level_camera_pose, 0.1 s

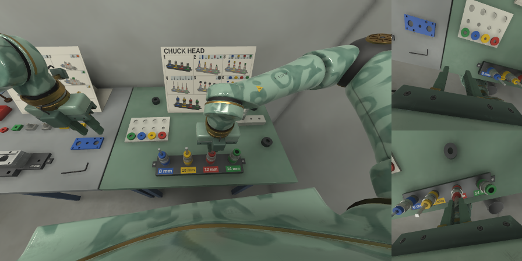R 59 401 190, 0 100 0, 100 0 2, 11. L -312 326 214, 0 100 0, 100 0 6, 37. Base. Camera 542, 0 84 55, 100 0 0
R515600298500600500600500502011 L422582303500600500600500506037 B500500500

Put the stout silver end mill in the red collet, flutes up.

R515602298500600500600500502007
